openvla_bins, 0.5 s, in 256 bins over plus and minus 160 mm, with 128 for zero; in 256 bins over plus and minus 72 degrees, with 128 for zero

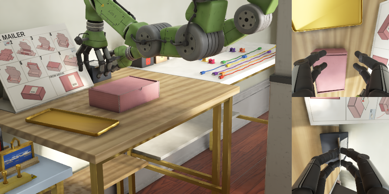R -174 -149 2022, -72 20 66, -32 -95 -5, 0, tips 18 -5 145, 18 6 145, -18 5 146, -18 -5 145. L -188 -96 1648, -8 92 37, -77 -30 56, 71, tips 18 44 147, 18 -44 146, -18 -44 146, -18 44 146. Base. Camera 1316, -3 -96 -29

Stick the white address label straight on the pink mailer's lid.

132 97 115 128 128 128 0 128 128 128 128 128 128 128 128 128 128 128 128 128 128 128 128 128 128 145 128 128 128 128 128 128 128 128 128 128 128 128 128 128 128
